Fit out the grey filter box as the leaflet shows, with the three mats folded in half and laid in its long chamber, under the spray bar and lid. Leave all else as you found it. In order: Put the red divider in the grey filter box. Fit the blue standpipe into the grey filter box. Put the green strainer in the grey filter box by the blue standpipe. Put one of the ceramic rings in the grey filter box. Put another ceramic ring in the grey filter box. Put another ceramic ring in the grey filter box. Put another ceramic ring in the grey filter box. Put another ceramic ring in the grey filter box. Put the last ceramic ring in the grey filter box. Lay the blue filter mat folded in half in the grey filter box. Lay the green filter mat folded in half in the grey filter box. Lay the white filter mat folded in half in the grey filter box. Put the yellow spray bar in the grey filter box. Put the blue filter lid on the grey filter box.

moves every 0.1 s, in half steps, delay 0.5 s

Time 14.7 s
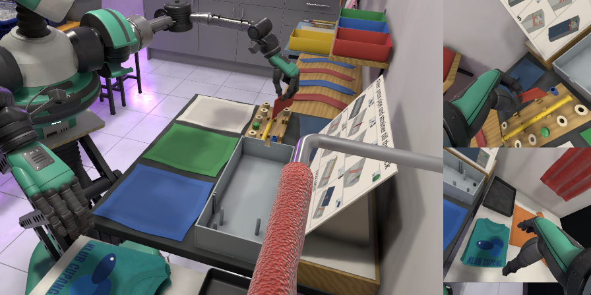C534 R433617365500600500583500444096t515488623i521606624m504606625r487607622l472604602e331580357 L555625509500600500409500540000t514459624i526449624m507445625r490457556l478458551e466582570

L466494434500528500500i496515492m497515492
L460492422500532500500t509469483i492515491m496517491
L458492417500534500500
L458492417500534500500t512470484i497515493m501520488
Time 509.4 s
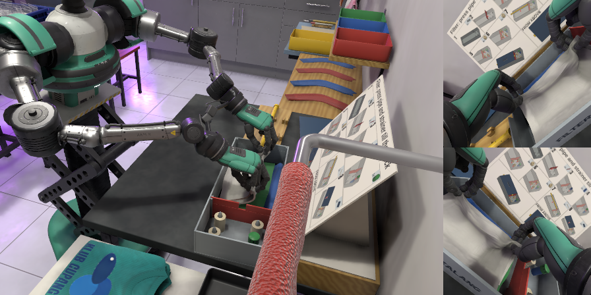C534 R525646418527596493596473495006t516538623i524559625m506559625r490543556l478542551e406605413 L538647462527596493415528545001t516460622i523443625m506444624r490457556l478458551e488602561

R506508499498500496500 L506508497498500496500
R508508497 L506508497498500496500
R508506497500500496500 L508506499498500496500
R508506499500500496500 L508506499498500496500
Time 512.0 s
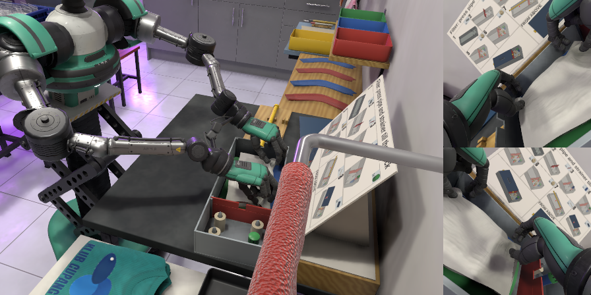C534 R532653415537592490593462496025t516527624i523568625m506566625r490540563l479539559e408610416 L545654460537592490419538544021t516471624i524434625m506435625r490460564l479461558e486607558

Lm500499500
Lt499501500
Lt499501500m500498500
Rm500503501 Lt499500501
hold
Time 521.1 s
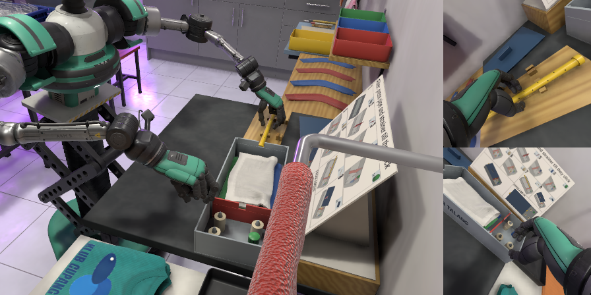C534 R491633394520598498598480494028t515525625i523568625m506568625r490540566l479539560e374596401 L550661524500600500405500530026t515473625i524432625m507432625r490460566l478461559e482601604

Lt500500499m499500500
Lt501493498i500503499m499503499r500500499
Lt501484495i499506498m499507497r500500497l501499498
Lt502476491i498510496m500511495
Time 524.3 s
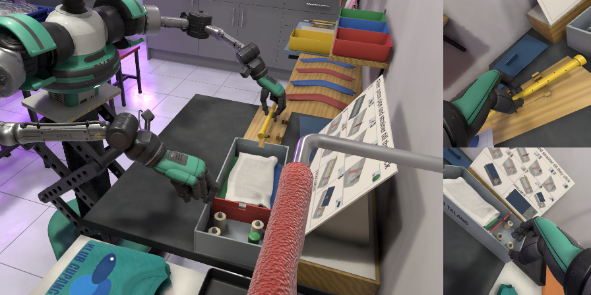C534 R491633394520598498598480494028t515525625i523568625m506568625r490540566l479539560e374596401 L550650524500600500405500530010t515464624i523439625m507439625r490457556l478458551e482598605

L490468459500498500500e513486473
L485476444
L482484434
L481492432
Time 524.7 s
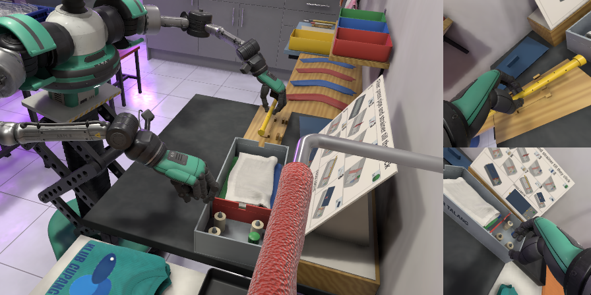C534 R491633394520598498598480494028t515525625i523568625m506568625r490540566l479539560e374596401 L550645523500600500405500530010t515464624i523439625m507439625r490457556l478458551e483597605

L483494430500498500500t503479492m498512495
L483494430
L481492430
L481492430e510492441
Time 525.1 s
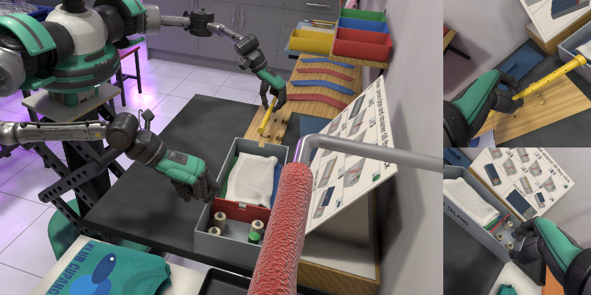C534 R491633394520598498598480494028t515525625i523568625m506568625r490540566l479539560e374596401 L548640514500600500404500529010t515464624i523439625m507439625r490457556l478458551e485595599

L481492430
L483492430500498500500
L481496430
L481498430
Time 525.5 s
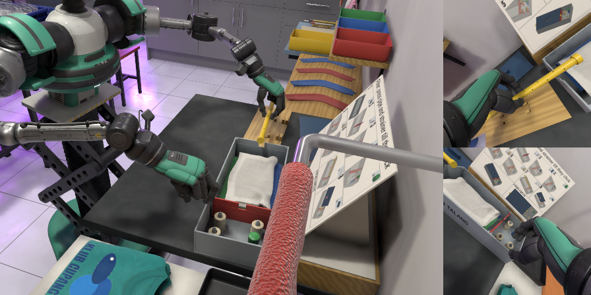C534 R491633394520598498598480494028t515525625i523568625m506568625r490540566l479539560e374596401 L544638498500600500404500529010t516465624i523439625m505440625r490457556l478458551e489595585

L481498430
L483498430
L483500430500498498500
L483502430t501479492e487492430
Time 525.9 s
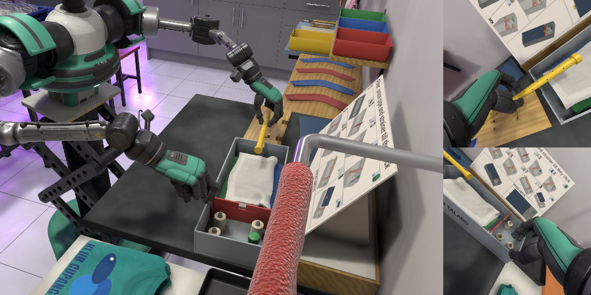C534 R491633394520598498598480494028t515525625i523568625m506568625r490540566l479539560e374596401 L540637485500600500404499528010t516465624i523439625m505440625r490457556l478458551e490594575

L481502430e483490432
L483500430e477492429
L481500430e471494429
L481504432498498500500
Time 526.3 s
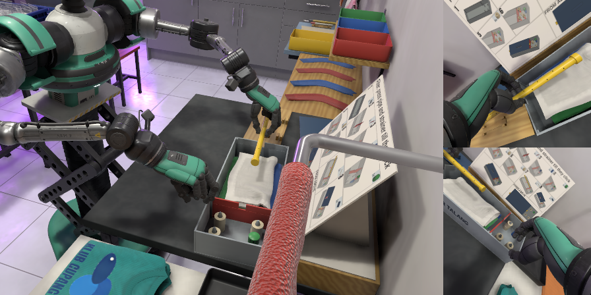C534 R491633394520598498598480494028t515525625i523568625m506568625r490540566l479539560e374596401 L537637471499600500404499528010t516465624i523439625m505440625r490457556l478458551e489594561

L482510436
L485514446
L488518459
L493518473
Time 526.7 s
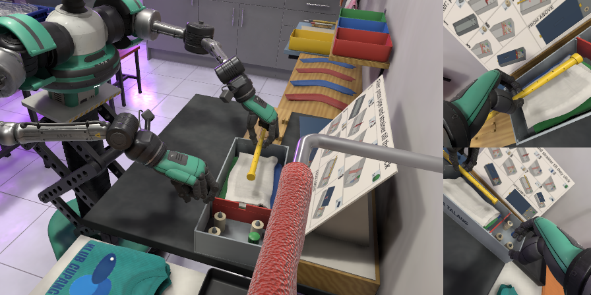C534 R491633394520598498598480494028t515525625i523568625m506568625r490540566l479539560e374596401 L533638456500600501404500527010t515465624i523439625m505440625r490457556l478458551e485593547

L496516481
L497508492
hold
hold
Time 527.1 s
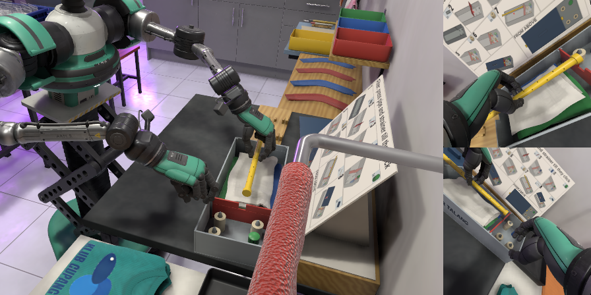C534 R491633394520598498598480494028t515525625i523568625m506568625r490540566l479539560e374596401 L530641443499600500403499526010t515465624i523439625m505440625r490457556l478458551e476593530

hold
hold
Lt500479492i499512496
L500502500
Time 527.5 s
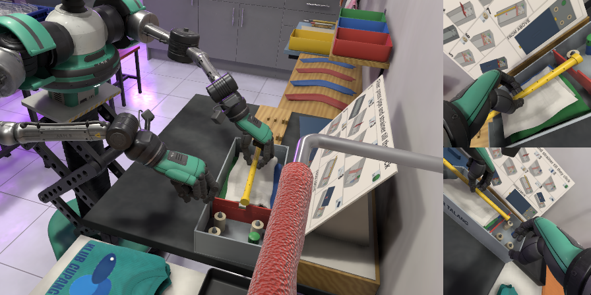C534 R491633394520598498598480494028t515525625i523568625m506568625r490540566l479539560e374596401 L529643441500600500403500526010t515465624i523439625m505440625r490457556l478458551e474594527

L500504500
L498506500500502500500
L498506502
L498508502502502500500
L500506502502502500500
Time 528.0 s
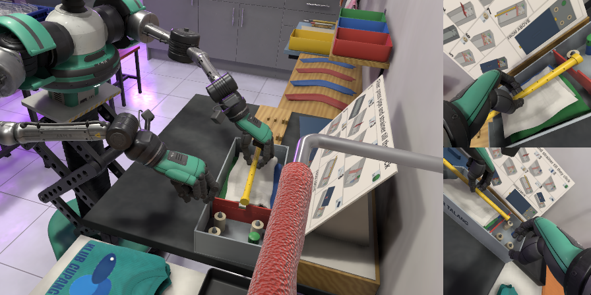C534 R491633394520598498598480494028t515525625i523568625m506568625r490540566l479539560e374596401 L529643441500600500403500526010t515465624i523439625m505440625r490457556l478458551e474594527

L498506500
L500504502500502500500
hold
hold
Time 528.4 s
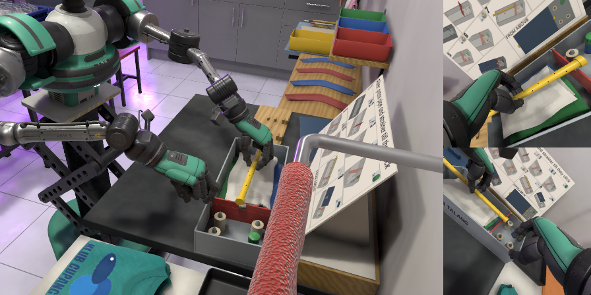C534 R491633394520598499598480494028t515525625i523568625m506568625r490540566l479539560e374596401 L529644441500600500404500527010t514465624i524440625m505440625r490457556l478458551e474594528

hold
hold
L500500500500498500500
L500500500500496500500
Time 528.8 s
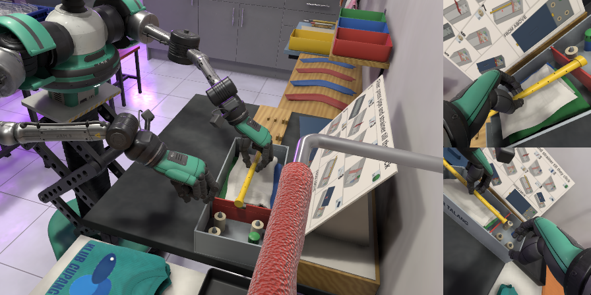C534 R491633394520598498598480494028t515525625i523568625m506568625r490540566l479539560e374596401 L529646441500600501404499528010t514465624i524440625m505440625r490457556l478458551e474595528

L500500500500496498500
L500500500500494498500
L502500500502494500500
hold
L500498500500496500500
Lt503478492
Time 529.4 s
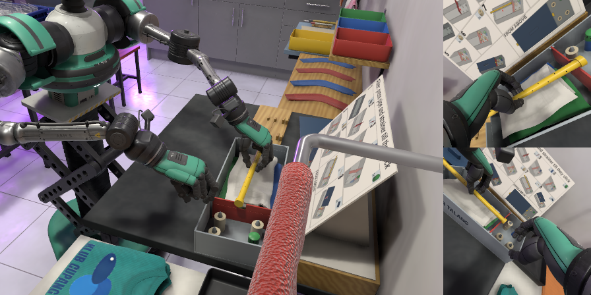C534 R491633394520598498598480494028t515525625i523568625m506568625r490540566l479539560e374596401 L529646441500600501404499527010t514465624i524440625m505440625r490457556l478458551e473595527

L500498500
hold
hold
hold
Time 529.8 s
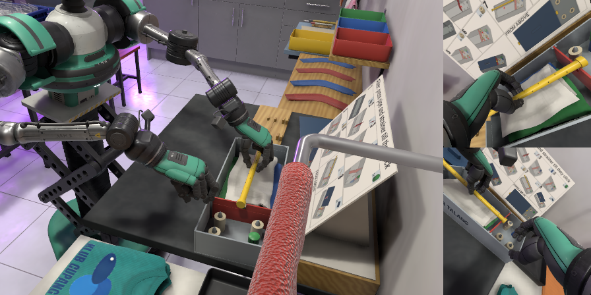C534 R491633394520598499598480494028t515525625i523568625m506568625r490540566l479539560e374596401 L529646441500600502403499524010t514465624i524440625m505440625r490457556l478458551e472595526

hold
L500502500
L500504500
L498506500
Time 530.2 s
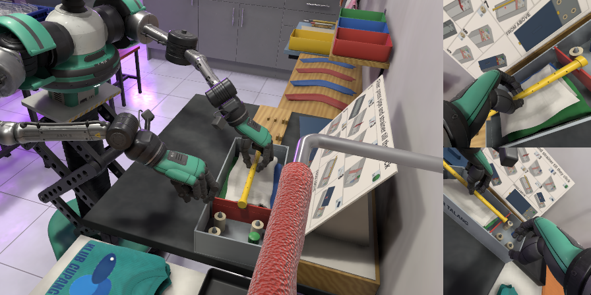C534 R491633394520598498598480494028t515525625i523568625m506568625r490540566l479539560e374596401 L529646441500600502403500523010t514465624i524440625m505440625r490457556l478458551e472595525

L498508502
L500508502
L500508500
L498508500
L498510500
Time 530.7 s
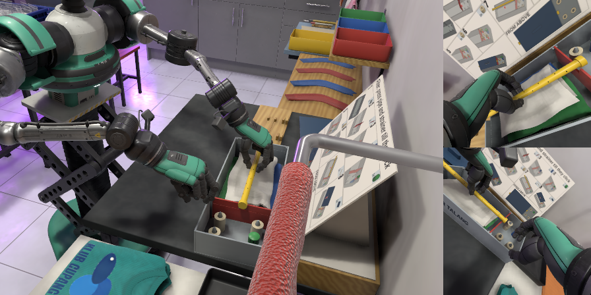C534 R491633394520598498598480494028t515525625i523568625m506568625r490540566l479539560e374596401 L529646441500600502403500523010t514465624i524440625m505440625r490457556l478458551e472595525

L500508502
L500508500
hold
L498502500
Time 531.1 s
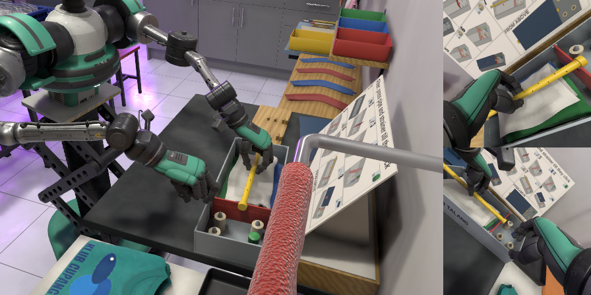C534 R491633394520598498598480494028t515525625i523568625m506568625r490540566l479539560e374596401 L529648441500600501403500523010t514465624i524440625m505440625r490457556l478458551e472596525

hold
hold
Li497512495m500512494
hold
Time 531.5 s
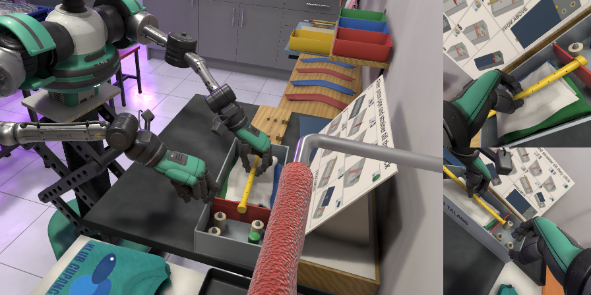C534 R491633394520598498598480494028t515525625i523568625m506568625r490540566l479539560e374596401 L529650441500600502403500522010t514465624i524440625m505440625r490457556l478458551e471597525

L500500500
hold
L500502500i498511496m500511495
hold
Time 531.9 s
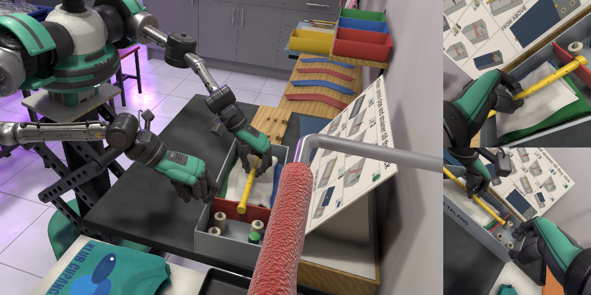C534 R491633394520598498598480494028t515525625i523568625m506568625r490540566l479539560e374596401 L529650441500600502403500523010t514465624i524440625m506440625r490457556l478458551e471597525

L500500500
hold
hold
hold
hold
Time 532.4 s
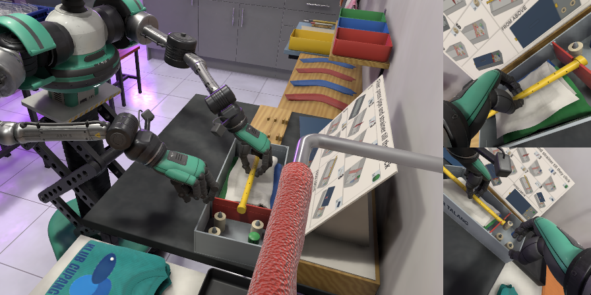C534 R491633394520598498598480494028t515525625i523568625m506568625r490540566l479539560e374596401 L529650441500600502403500523010t514466624i522441625m507440625r490457556l478458551e471597525

hold
Lt503480493i499509497m499509496
L500500502t501491497i500504499m500504498
Lt500501500i500499500m501500500
Lt500501500m500499500
Lt500501500i499499500m500499500
Lt500502500i500498500m500498500
Lt500504500i500496500m500496500
Lt500510500i501490500m500491500r500502504l500501504
Lt501512499i501488500m500489500l500501503
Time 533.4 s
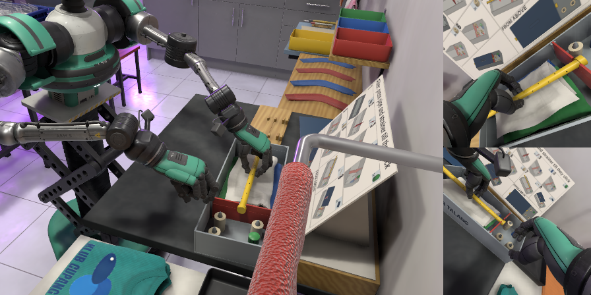C534 R491633394520598498598480494028t515525625i523568625m506568625r490540566l479539560e374596401 L529650441500600501403500523013t514467625i523439625m507439625r490457556l478458551e471597525

Li501492500r500502507l501502506
Lt501504500r500500504l501500503
Lm499499500r500500504l500500503
Ll500500502
Lr500500502
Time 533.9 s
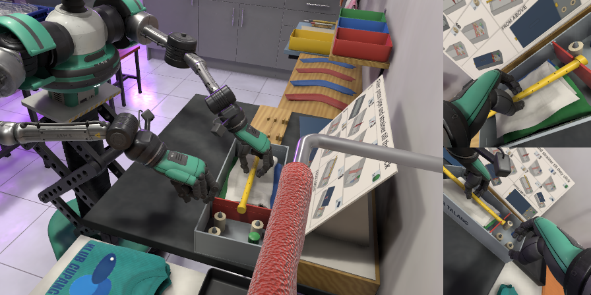C534 R491633394520598498598480494028t515525625i523568625m506568625r490540566l479539560e374596401 L529651441500600502403500523024t514472625i523434625m507434625r490457557l478459552e471597525

hold
Lr500501501l501500501
hold
Lr500501501
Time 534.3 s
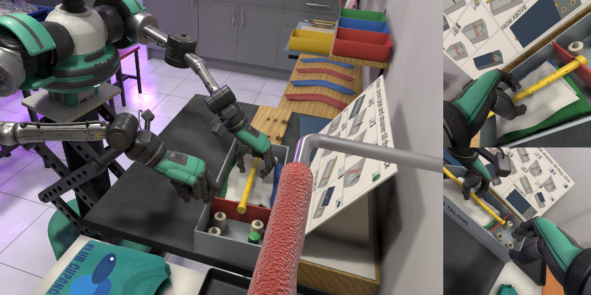C534 R491633394520598498598480494028t515525625i523568625m506568625r490540566l479539560e374596401 L529650441500600502403500523040t515481624i523426625m506426625r490459564l478460557e471597525

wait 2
L500490500l500501500
L498480500
L500466502
L501458506
L506454517
L511456531e530478537
L519466550500498500500e541482556
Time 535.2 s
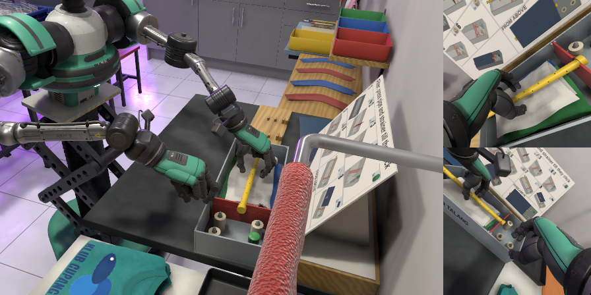C534 R491633394520598498598480494028t515525625i523568625m506568625r490540566l479539560e374596401 L529650441500600502403500523040t515481625i523426625m506426625r490460566l479461559e471597525

L526476565
L529486573
L531486575498500500500
L529488575
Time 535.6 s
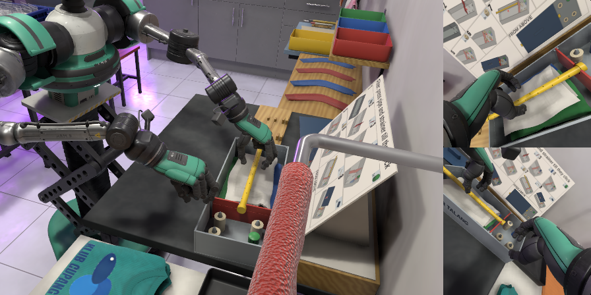C534 R491633394520598499598480494028t515525625i523568625m506568625r490540566l479539560e374596401 L529642442500600501403500523040t515481625i523426625m506426625r490460566l479461559e474594527

L531490575
L533492574500498502500
L535496574e516496564
L535498574500498500500
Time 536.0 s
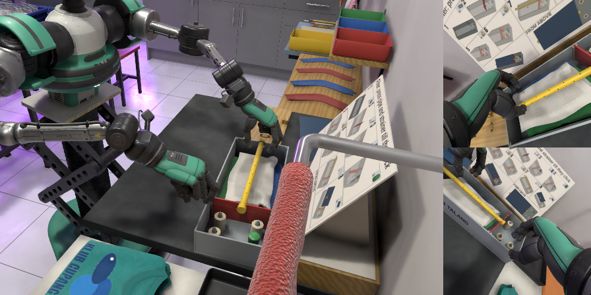C534 R491633394520598499598480494028t515525625i523568625m506568625r490540566l479539560e374596401 L534637454501600501402500522040t515481625i523426625m506426625r490460566l479461559e482592541

L535498574500498500500
L535498572
L537498572500498500500
L537500572500496500500
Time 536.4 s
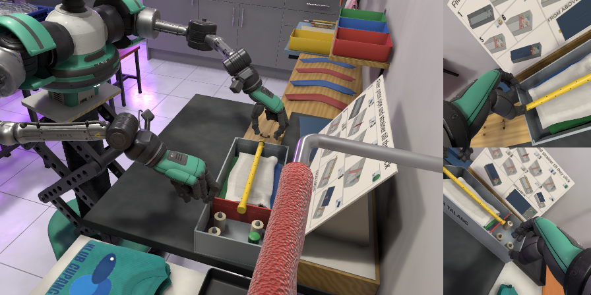C534 R491633394520598499598480494028t515525625i523568625m506568625r490540566l479539560e374596401 L540635469501600500402501521040t515481625i523426625m506426625r490460566l479461559e488593556

L539502572e499496548
L541504568
L546504565500498500500
L542510558
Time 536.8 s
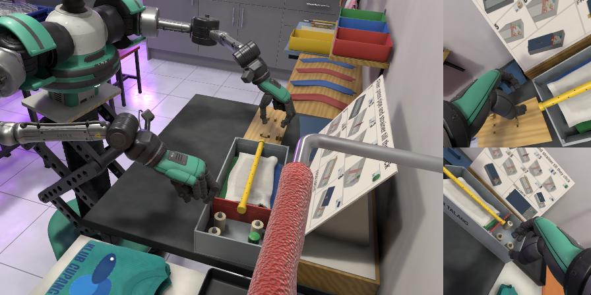C534 R491633394520598499598480494028t515525625i523568625m506568625r490540566l479539560e374596401 L548634484501600500402501520040t515481625i523426625m506426625r490460566l479461559e490593568

L539508548500498500500
L531506535500498500500
L522504526
L513502515
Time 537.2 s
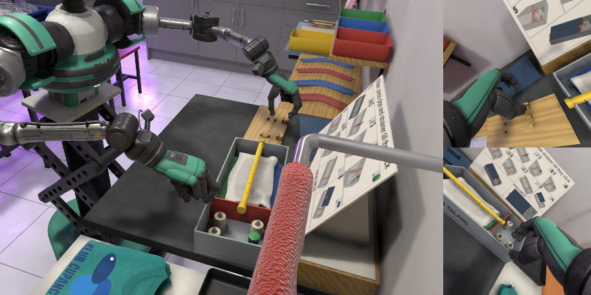C534 R491633394520598498598480494028t515525625i523568625m506568625r490540566l479539560e374596401 L556635499501600500402501518040t515481625i523426625m506426625r490460566l479461559e490593578

hold
hold
L500500500
R498500502
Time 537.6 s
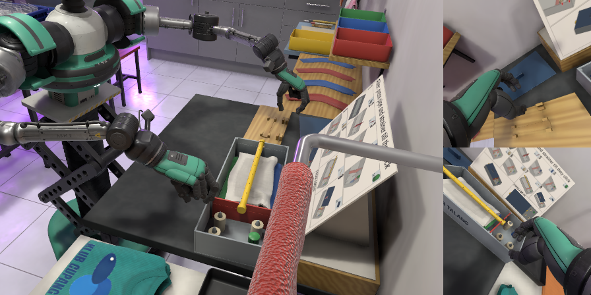C534 R491633394520598498598480494028t515525625i523568625m506568625r490540566l479539560e374596401 L564636509500600500401500517040t515481625i523426625m506426625r490460566l479461559e489594583

R494500503 B502500500
R492498503 B505500500
R489498505 B507500500
R487502505 B509500500
R481502508 B510500500
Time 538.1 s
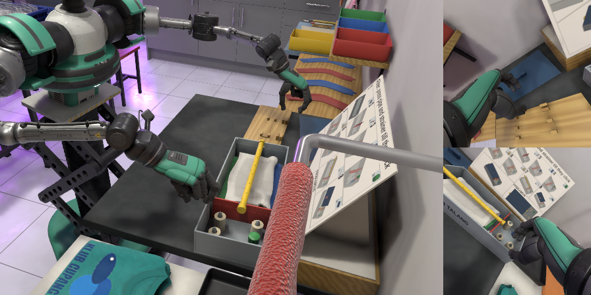C534 R491633394520598498598480494028t515525625i523568625m506568625r490540566l479539560e374596401 L566637511500600500401500517040t515481625i523426625m506426625r490460566l479461559e489594583

R477498510 B512500500
R475498512 B513500500
R473500513 B515500500
R471502513 B516500500
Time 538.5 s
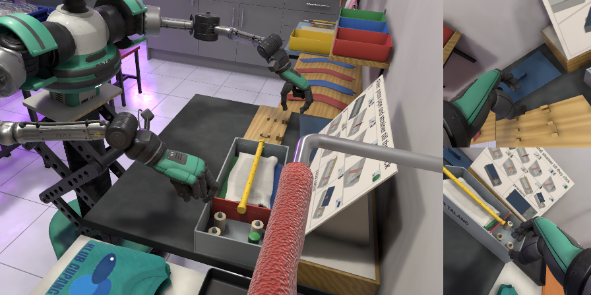C534 R491633394520598498598480494028t515525625i523568625m506568625r490540566l479539560e374596400 L567637510500600500401500517040t515481625i523426625m506426625r490460566l479461559e491594582

R471500513 B516500500
R471498513 B517500500
R468498515 B517500501
R468498517 B517500501
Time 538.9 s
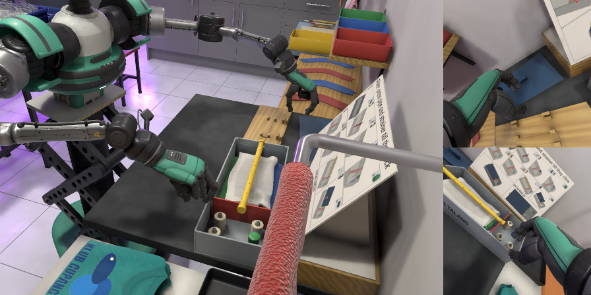C534 R490633394520598498598480494028t515525625i523568625m506568625r490540566l479539560e374595398 L572637508500600500401500517040t515481625i523426625m506426625r490460566l479461559e495594580

R470500515 B516500500
R471498513 B516500500
R471500511 B515500500
R473500511 B514500500
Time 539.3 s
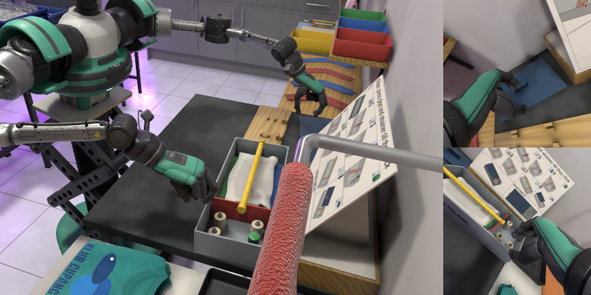C534 R490633394520598498598480494028t515525625i523568625m506568625r490540566l479539560e373594395 L578637505500600500401500517040t515481625i523426625m506426625r490460566l479461559e501594577

R477500512 B512500500
R481498510 B511500500
R483498508 B509500500
R485498507 B507500500
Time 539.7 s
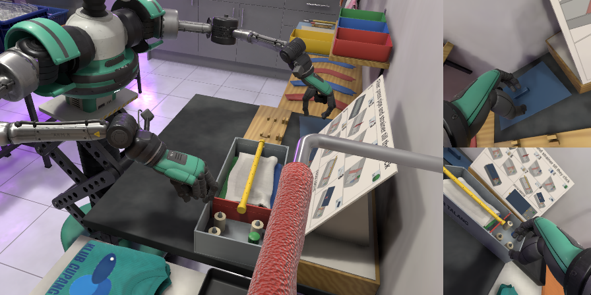C534 R491633394520598498598480494028t515525625i523568625m506568625r490540566l479539560e373592393 L584637502500600500401500517040t515481625i523426625m506426625r490460566l479461559e507594575

R489500505 B505500500
hold
hold
hold
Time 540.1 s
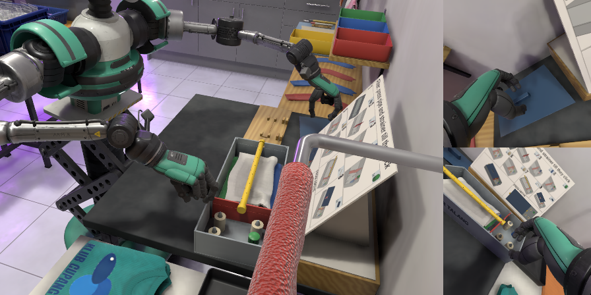C534 R491633394520598498598480494028t515525625i523568625m506568625r490540566l479539560e374590392 L588637500500600500401500517040t515481625i523426625m506426625r490460566l479461559e511594572

hold
hold
hold
L505508507
